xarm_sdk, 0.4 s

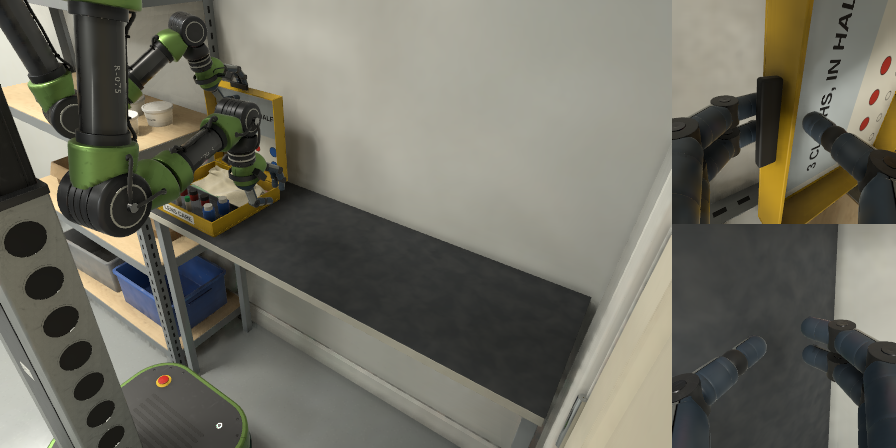R 398 -179 166, 64 0 -77, 77 0 64, 26, tips 0 -22 145, 12 21 147, -12 21 146. L 597 129 317, 83 -1 -56, -56 0 -83, 28, tips 0 23 145, 12 -22 147, -12 -22 147. Base. Camera -318 -882 718, 68 49 -54, 59 -81 2
right.set_servo_cartesian([397.9, -179.2, 166.2, 140.2, -0.2, 89.8])
right.set_gripper_position(174)
right.move_thumb(0.0, -22.0, 145.3)
right.move_index(11.5, 21.0, 146.7)
right.move_middle(-11.5, 20.8, 146.4)
left.set_servo_cartesian([596.5, 128.6, 317.5, -124.1, -0.1, -90.3])
left.set_gripper_position(185)
left.move_thumb(0.0, 22.6, 145.2)
left.move_index(11.5, -21.9, 146.7)
left.move_middle(-11.5, -22.0, 147.1)
base.move(0.0, 0.0, 0.0)

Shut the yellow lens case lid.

right.set_gripper_position(175)
right.move_thumb(0.0, -22.4, 145.8)
right.move_index(11.5, 21.2, 146.8)
right.move_middle(-11.5, 20.8, 146.8)
left.set_servo_cartesian([562.5, 128.4, 316.9, -122.8, -0.1, -90.3])
left.move_thumb(0.0, 22.9, 145.1)
left.move_index(11.5, -21.3, 146.6)
left.move_middle(-11.5, -22.0, 146.7)
base.move(0.0, -0.2, 0.0)
